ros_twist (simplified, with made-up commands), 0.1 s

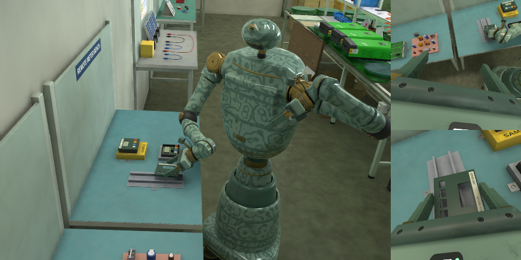R 458 -167 800, 51 -62 -60, -77 -64 0, 94. L 408 303 1201, 51 -54 -67, -85 -44 -30, 110. Base. Camera 1420 914 1774, -64 -61 -47, -71 70 5

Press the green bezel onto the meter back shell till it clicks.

right_twist: {linear: {x: -0.046, y: -0.045, z: 0.027}, angular: {x: 0.02, y: 0.01, z: 0.52}}
right_gripper: {position: 0.085}
left_twist: {linear: {x: 0.000, y: 0.000, z: 0.000}, angular: {x: 0.00, y: 0.00, z: 0.00}}
left_gripper: {position: 0.110}
cmd_vel: {linear: {x: 0.000, y: 0.000}, angular: {z: 0.00}}
